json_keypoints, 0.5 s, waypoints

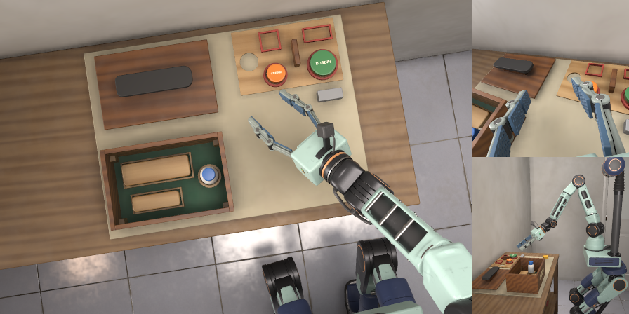R 556 110 151, 73 43 -54, 49 -87 -3, 74. Base. Camera 389 236 1406, 7 -3 -100, -22 -98 1
{"arm": {"points": [468.6, 59.1, 214.9, 533.3, 151.2, 152.2, 578.8, 69.3, 149.0]}, "base": [0.0, 0.0, 0.000]}

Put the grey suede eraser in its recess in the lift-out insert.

{"arm": {"points": [498.9, -23.1, 188.8, 573.7, 22.8, 94.5, 572.0, -70.9, 94.1]}, "base": [-0.1, 0.1, 0.000]}
